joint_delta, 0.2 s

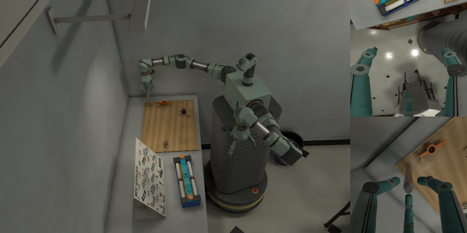R joints 93 51 -95 43 -121 108 41, 565 -556 189, 0 0 -100, -9 100 0, 44, tips 0 -30 147, 26 15 147, -26 15 147. L joints 153 76 -109 130 -109 146 -89, 253 359 404, 0 0 -100, 0 -100 0, 142, tips 0 82 147, 71 -41 147, -71 -41 147. Torso joints 376. Base. Camera 813 1201 1624, -18 -68 -71, -95 31 -6

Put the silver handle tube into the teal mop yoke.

R473497512498508473514499i500500500m501500500
